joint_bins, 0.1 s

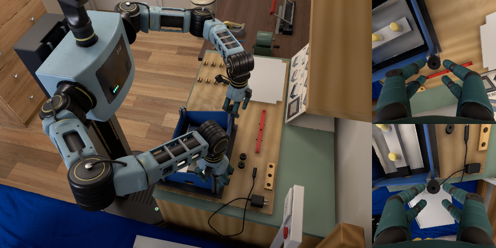R joints 105 47 -112 100 -82 77 -121, 490 -207 963, 1 0 -100, 99 -15 0, 32, tips 19 -24 131, 19 24 131, -19 24 131, -19 -23 131. L joints 77 25 -76 85 -103 98 125, 512 84 963, 0 0 -100, 38 92 0, 31, tips 18 24 131, 19 -24 131, -19 -24 131, -19 24 131. Torso joints 715. Base. Camera 588 -615 1793, -23 56 -79, 96 27 -9

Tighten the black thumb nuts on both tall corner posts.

125 127 132 125 128 129 85 73 128 128 128 128 128 128 128 128 128 128 128 128 125 130 131 130 127 129 167 72 128 128 128 128 128 128 128 128 128 128 128 128 128 128 128 128
